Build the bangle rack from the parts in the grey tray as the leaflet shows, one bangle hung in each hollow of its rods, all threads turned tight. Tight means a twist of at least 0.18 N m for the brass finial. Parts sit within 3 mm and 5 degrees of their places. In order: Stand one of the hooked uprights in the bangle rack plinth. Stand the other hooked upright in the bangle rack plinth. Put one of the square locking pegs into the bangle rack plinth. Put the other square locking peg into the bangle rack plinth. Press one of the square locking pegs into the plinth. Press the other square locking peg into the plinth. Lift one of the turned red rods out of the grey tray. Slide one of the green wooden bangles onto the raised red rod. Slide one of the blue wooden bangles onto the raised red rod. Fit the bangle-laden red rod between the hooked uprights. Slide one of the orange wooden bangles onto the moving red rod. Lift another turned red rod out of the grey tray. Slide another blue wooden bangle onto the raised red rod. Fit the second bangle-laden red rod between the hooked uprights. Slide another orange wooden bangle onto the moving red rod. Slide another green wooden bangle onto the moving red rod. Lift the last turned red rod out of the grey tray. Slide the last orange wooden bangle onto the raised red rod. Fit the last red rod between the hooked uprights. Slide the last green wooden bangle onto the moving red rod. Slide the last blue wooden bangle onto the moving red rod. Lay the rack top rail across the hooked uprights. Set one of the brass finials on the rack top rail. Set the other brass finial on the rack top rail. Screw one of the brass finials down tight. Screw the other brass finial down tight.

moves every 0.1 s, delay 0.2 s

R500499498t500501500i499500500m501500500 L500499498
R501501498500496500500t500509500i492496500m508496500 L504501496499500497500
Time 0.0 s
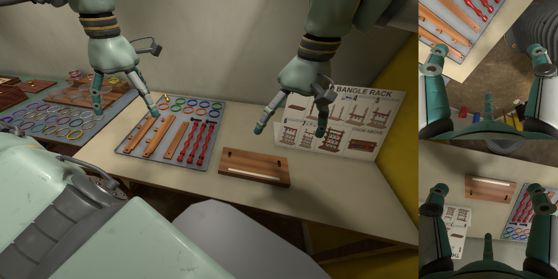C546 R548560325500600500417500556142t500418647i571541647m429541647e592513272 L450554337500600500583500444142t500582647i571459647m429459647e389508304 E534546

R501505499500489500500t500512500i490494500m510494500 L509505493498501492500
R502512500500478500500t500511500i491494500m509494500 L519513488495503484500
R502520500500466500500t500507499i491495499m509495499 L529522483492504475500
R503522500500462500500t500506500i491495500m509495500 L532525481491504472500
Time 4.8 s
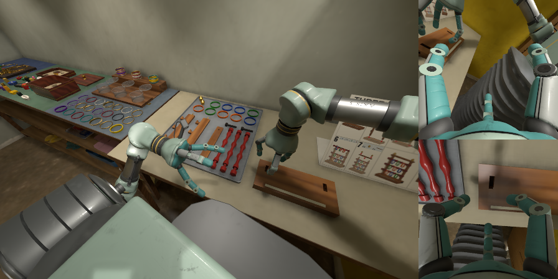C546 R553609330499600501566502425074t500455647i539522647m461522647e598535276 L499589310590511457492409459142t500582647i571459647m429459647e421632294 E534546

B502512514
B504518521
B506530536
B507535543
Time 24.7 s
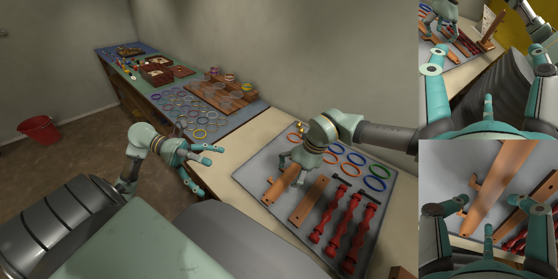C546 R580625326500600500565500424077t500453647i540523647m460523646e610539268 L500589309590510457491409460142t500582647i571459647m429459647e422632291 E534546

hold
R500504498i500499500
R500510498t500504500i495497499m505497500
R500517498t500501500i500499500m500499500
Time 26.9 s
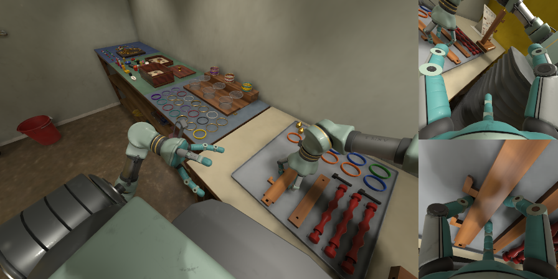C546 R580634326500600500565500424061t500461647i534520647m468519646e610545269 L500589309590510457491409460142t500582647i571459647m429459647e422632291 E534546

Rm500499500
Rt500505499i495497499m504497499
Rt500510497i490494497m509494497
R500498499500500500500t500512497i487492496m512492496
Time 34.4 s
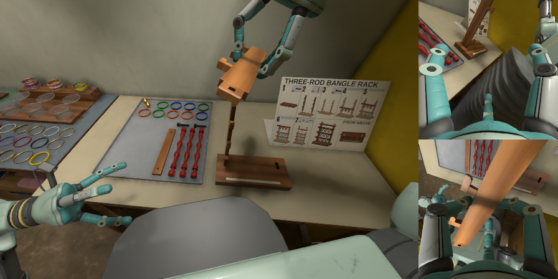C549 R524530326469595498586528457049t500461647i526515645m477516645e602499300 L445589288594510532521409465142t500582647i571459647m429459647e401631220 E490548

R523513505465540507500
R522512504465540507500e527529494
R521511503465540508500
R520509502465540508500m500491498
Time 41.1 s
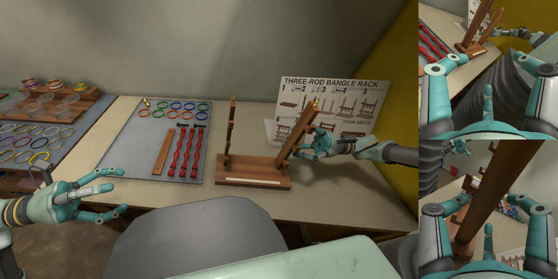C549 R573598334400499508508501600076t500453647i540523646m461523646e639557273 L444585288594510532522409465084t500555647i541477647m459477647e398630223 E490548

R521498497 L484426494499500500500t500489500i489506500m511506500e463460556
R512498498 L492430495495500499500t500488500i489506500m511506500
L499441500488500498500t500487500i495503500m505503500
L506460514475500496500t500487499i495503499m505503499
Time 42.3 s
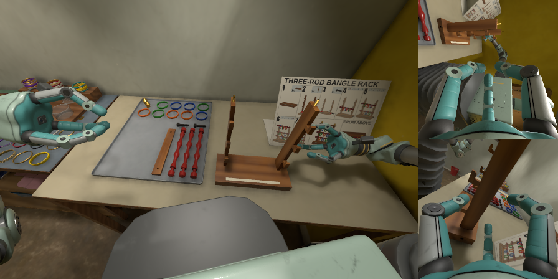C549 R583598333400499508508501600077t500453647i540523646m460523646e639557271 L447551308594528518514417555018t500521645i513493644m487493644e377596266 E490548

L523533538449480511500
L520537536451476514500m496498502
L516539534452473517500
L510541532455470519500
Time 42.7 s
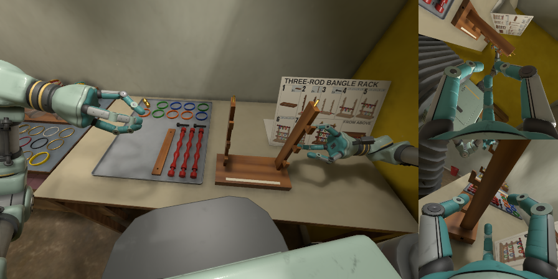C549 R583598333400499508508501600077t500453647i540523646m460523646e639557271 L457562323588546510505471595025t500522646i517490646m483490646e381589279 E490548

L504542530459467520500e516483524
L496543528463464522500e515486520
L489543526466461523500
L481542525470459524500
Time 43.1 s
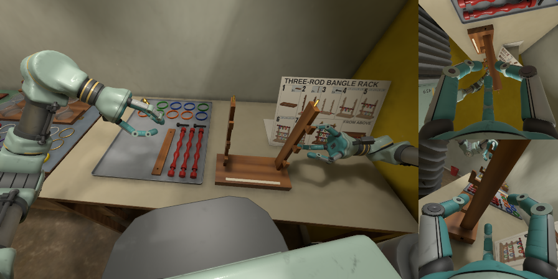C549 R583598333400499508508501600077t500453647i540523646m460523646e639557271 L461578335572569505471524593027t500522646i518490646m481489647e386582288 E490548

L474540524474457525500
L464535522479455525500
L456530521483454526500e500475508
L451526519487454526500e498470507
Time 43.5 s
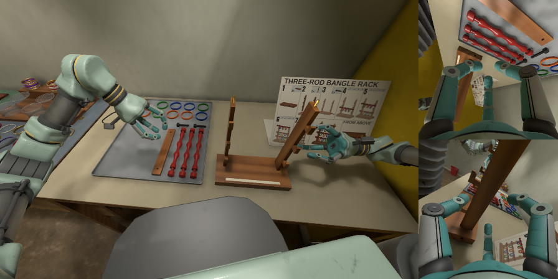C549 R583598333400499508508501600077t500453647i540523646m460523646e639557271 L455594344547588503424538552027t500522646i519490646m481489647e390576293 E490548

L451523518490456526500e500467508
L460518514493464521500e503473508
L471512510495475515500e505481507
L484506505497486508500e505490505
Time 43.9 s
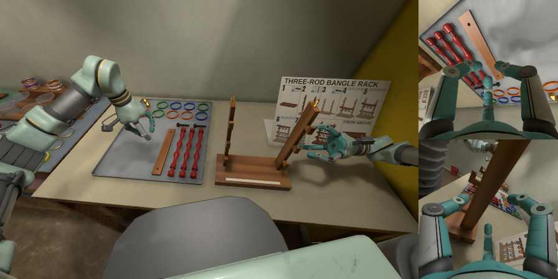C549 R583598333400499508508501600077t500453647i540523646m460523646e639557271 L438605352514599502401514496027t500522646i519490646m481489647e390567296 E490548

Le503494503
hold
hold
hold
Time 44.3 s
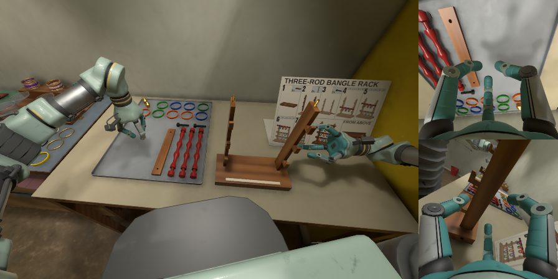C549 R583598333400499508508501600077t500453647i540523646m460523646e639557271 L430608355500600499404500472027t500522646i519490646m481489647e391561297 E490548

hold
hold
L499499498
L498499498
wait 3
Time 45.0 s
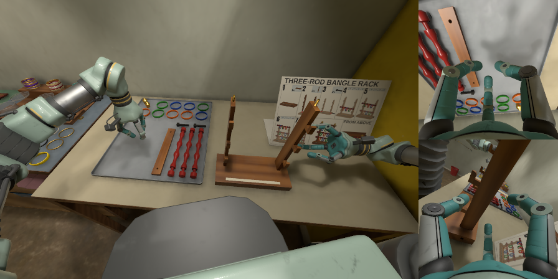C549 R583598333400499508508501600077t500453647i540523646m460523646e639557270 L430608355500600499404500473027t500522646i519490646m481489647e390561297 E490548

B500501499
B500507489
L499499499 B502518471
B503528455
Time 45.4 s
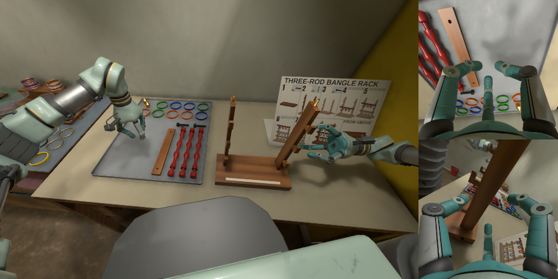C549 R583598333400498508508501600077t500453647i540523646m460523646e639557271 L429608354500600499404500473027t500522646i519490646m481489647e390561297 E490548

B503532448
B503530453
B502522466
B501511483
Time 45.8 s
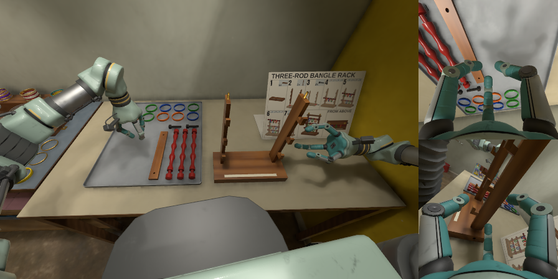C549 R583597333400499508508501600077t500453647i540523646m460523646e641556273 L429608355500600499404500473027t500522646i519490646m481489647e390561295 E490548

B500508485
B501516472
B501527455
B501532449
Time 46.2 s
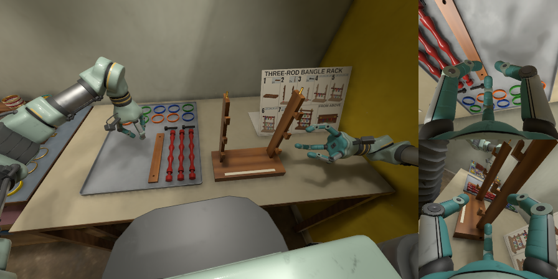C549 R583598333400498508508501600077t500453647i540523646m460523646e639557272 L429608354500600499404500473027t500522646i519490646m481489647e390561296 E490548

B501530454
B501521469
B500510484
B500509484
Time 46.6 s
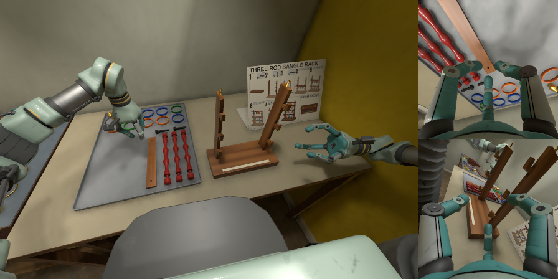C548 R583597333400499508508501600077t500453647i540523646m460523646e642557273 L429608355501600499404501472027t500522646i519490646m481489647e392561297 E490548

B500517469
B500528453
B500532448
B500529455
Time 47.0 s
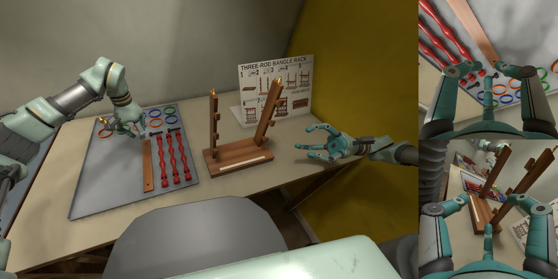C549 R582599332400498508508502600077t500453647i540523646m460523646e637556273 L429608354499600499404499473027t500522646i519490646m481489647e388561294 E490548

B499519471
hold
hold
hold
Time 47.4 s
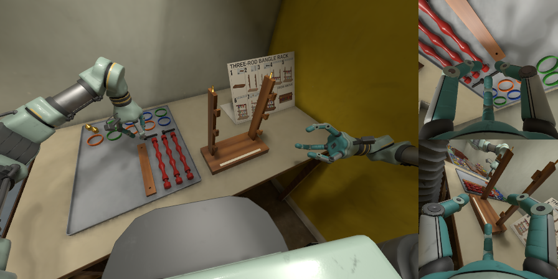C549 R584597333400499508508501600077t500453647i540523646m460523646e642557272 L430609355501600499404501473027t500522646i519490646m481489647e393561298 E490548

hold
hold
hold
hold
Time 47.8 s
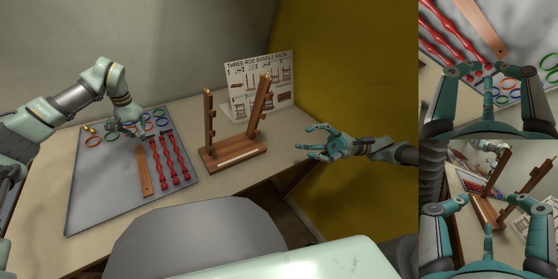C549 R583598332400498508508501600077t500453647i540523646m460523646e638557270 L429608354500600499404500473027t500522646i519490646m481489647e390561297 E490548

hold
hold
hold
hold
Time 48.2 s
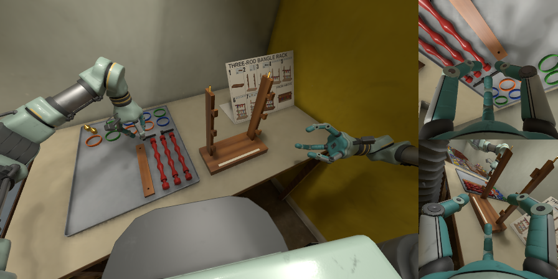C549 R583598333400499508508501600077t500453647i540523646m460523646e640557271 L429608355500600499404500473027t500522646i519490646m481489647e390561297 E490548

hold
L497502505501500500500
L495505514503500499500
L492510529505500499500
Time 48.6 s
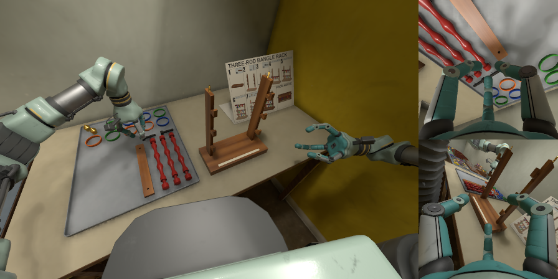C549 R583598333400499508508501600077t500453647i540523646m460523646e639557271 L429608355500600499404500473027t500522646i519490646m481489647e390561297 E490548

L489514541507500498500
L487517548509501498500
L486518548509501498500
L488514539508500499500
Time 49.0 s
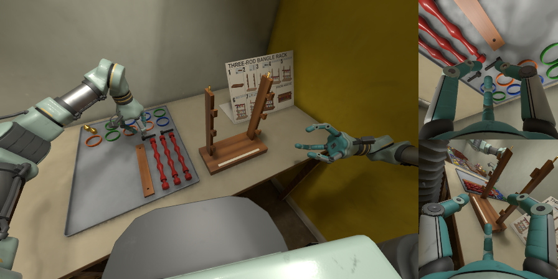C549 R583598333400499508508501600077t500453647i540523646m460523646e639557271 L427612366502600505404503473027t500522646i519490646m481489647e394563299 E490548

L492510527506500499500
L495505514
hold
hold
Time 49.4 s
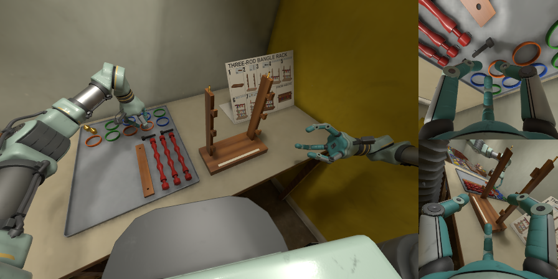C549 R583598332400499508508501600077t500453647i540523646m460523646e639557270 L423618379504599513404507474027t500522646i519490646m481489647e401565303 E490548

hold
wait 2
L499502495499500500500
L498507491496500501500
L496513485493500502500
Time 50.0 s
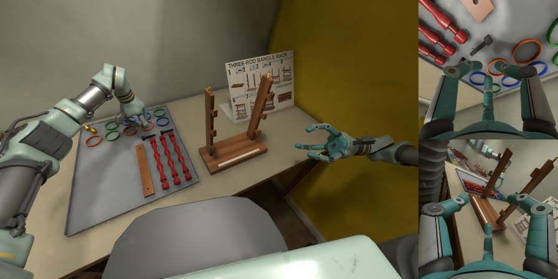C549 R583598332400499508508501600077t500453647i540523646m460523646e639557270 L423618380504599514404507474027t500522646i519490646m481489647e402566304 E490548

L495518481491500502500
L495520481491500502500
L496521484493500502500
L497520489
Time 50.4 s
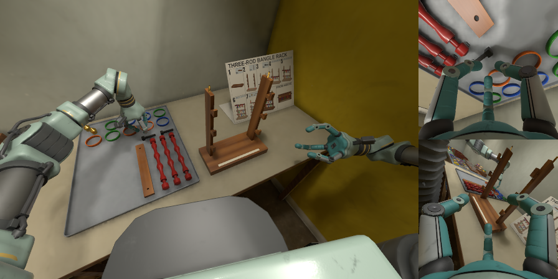C549 R583598332400499508508501600077t500453647i540523646m460523646e639557270 L421623375502600506404503473027t500522646i519490646m481489647e402567304 E490548

L499518494498500501500
L499513497
L500509498
L499505498
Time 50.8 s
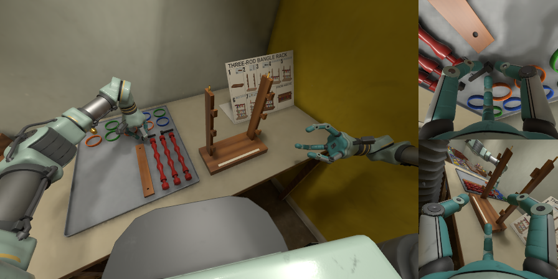C549 R583598332400499508508501600077t500453647i540523646m460523646e639557270 L421631372500600500404500473027t500522646i519490646m481489647e402570303 E490548

hold
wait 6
Rt500509499i493496500m507496500 Lt500496500i497502500m504502500
Rt500512499i490494500m510494500
Rt500512500i490494501m510494500 Lt500496500i496502500m504502500
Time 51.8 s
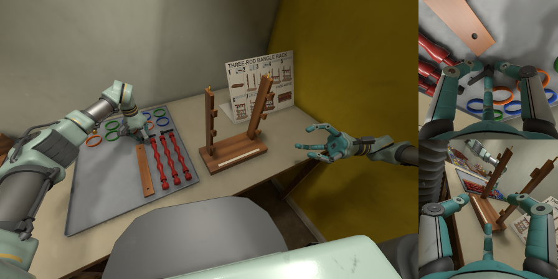C549 R583598332400499508508501600077t500453647i540523646m460523646e639557270 L421633372500600500404500473027t500522646i519490646m481489647e403572303 E490548

Rt500511500i490494500m510494500 Lt500496500i496502500m504503500
Rt500511500i490494500m511494500 Lt500496500m504503500
Rt500511500i490494500m510494500 Lt500496500i496502500m505503500
Rt500503499i495498499m504498499 Lt500499499i498501499m503501498
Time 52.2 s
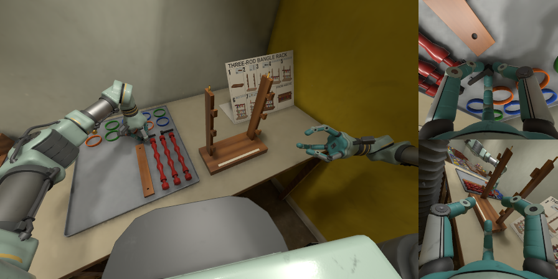C549 R583598332400499508508501600051t500467647i529517647m471517647e639557270 L421633372500600500404500473018t500517646i515492646m486492647e403572303 E490548

Rt500502500i498499500m502499500 Lt500495497i493504496m508504495
Rt500502500i497499499m503498499 L499499498t500491495i488507493m513507492
Rt500507498i492495497m508495497 Lt500490495i487507492m514508492
Rt500501500i499499500m501500500 Li488506493
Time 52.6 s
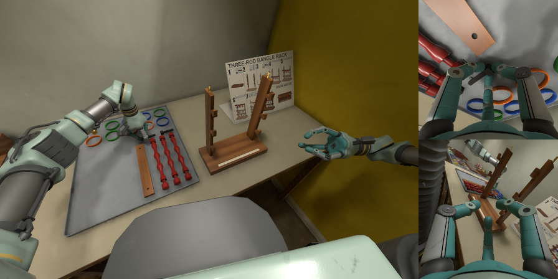C549 R583598333400499508508501600033t500476646i521512646m479512646e639557270 L421633372500600500404500473015t500516646i513493646m487493647e403572303 E490548

Rt500503499i495497499m505498499 Lt500493497i490505495m511506494
R496494499503498498500t500497502i503502502m497502502 L499495499t500494498i493504497m509505496
R490487498508494496500t500502499i497498499m503498499 L499490499m509505495
R478474498517488491500t500498501i503502501m497501501 L499481499
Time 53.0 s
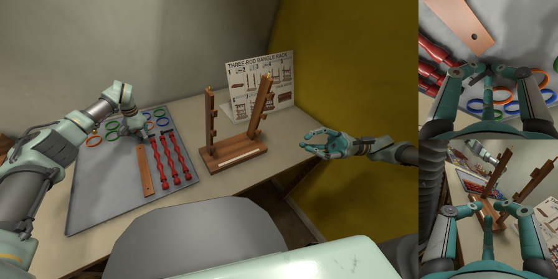C549 R583598332400499508508501600024t500480645i517510645m483510645e639557270 L421633372500600500404500473013t500515646i512493645m488493646e403572303 E490548

R465460497526480486500i502501501m498501501 L500473498i492504496
R454447496535474481500 L500469498
R449440495539471479500 L500473498
R446438495542470478500 L499482498
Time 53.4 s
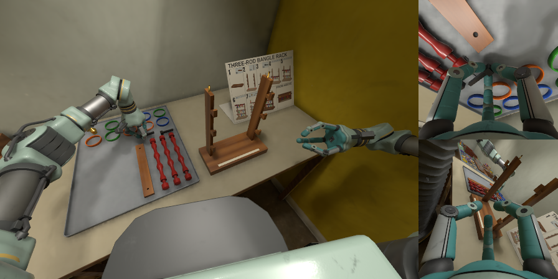C549 R577591332400508495494483598025t500479646i518510646m482510646e639555271 L420627372500600500404500473014t500515646i513493646m488493646e402568303 E490548

R446437494542469477500 L499490499
R445437494542469477500e474456546
R445436493542469477500e466444547
R444437492542469478500e458435545 L500499498
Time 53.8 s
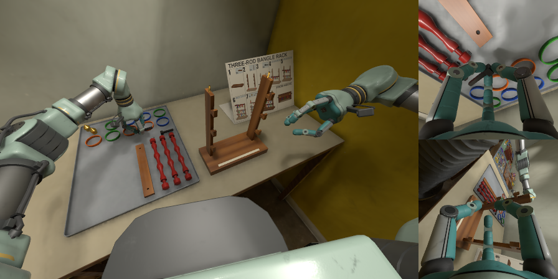C549 R559570330414542472452447570027t500478647i519511647m481511647e636547280 L420620372500600500404500473014t500515646i513493646m488493646e401564303 E490548

R444437490542469478500e450429539
R445438490541469478500e444425530
R447441490540470479500
R454450491535475482500
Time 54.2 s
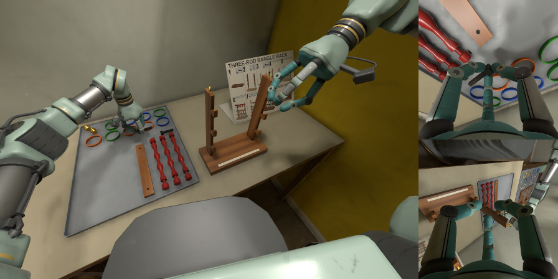C549 R540549328442578476419443514027t500478647i519511647m481511647e623525295 L421620372500600500404500473014t500515646i513493646m488493646e401564303 E490548

R464462492527481486500
R478476495517488491500
R490488497 Lt500494497m508506495
hold
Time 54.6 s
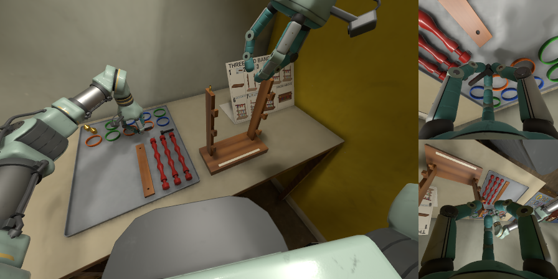C549 R524532326467594500411469465027t500478647i519511647m481511647e604501300 L421620372500600500404500473014t500515646i513493646m488493646e402564303 E490548

hold
R501499499
hold
hold
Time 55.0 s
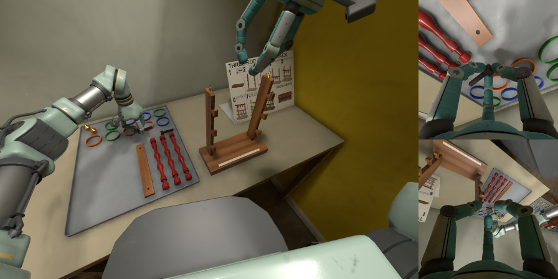C549 R522529326471595505412475459027t500478647i519511647m481511647e600498299 L421620372500600500404500473014t500515646i513493646m487493646e401564303 E490548

hold
hold
hold
B499503505
B496512519
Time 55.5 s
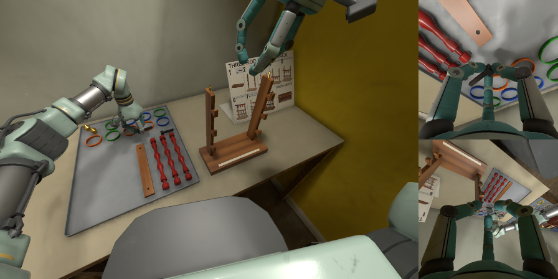C549 R522529326470595505412475459027t500478647i519511647m481511647e601498299 L421620372500600500404500473014t500515646i513493646m487493646e401564303 E490548

R498499498 B491524536
B488531548
B488531548
R497498496 B491524537
